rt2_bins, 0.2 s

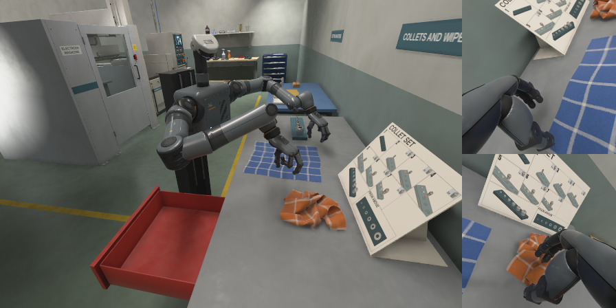R 548 -170 976, 1 -1 -100, 99 -14 1, 57, tips 17 10 124, 27 84 125, 6 84 124, -13 40 67. L 585 261 931, 2 -1 -100, -94 33 -2, 58, tips 17 -9 124, 27 -84 125, 6 -84 125, -13 -40 67. Base. Camera 726 -881 1430, -46 75 -48, 87 50 -5

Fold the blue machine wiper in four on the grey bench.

0 146 149 113 129 129 151 102 128 128 128 128 128 128 128 128 128 128 128 128 141 100 126 127 130 156 99 128 128 128 128 128 128 128 128 128 128 128 128 128 128 128
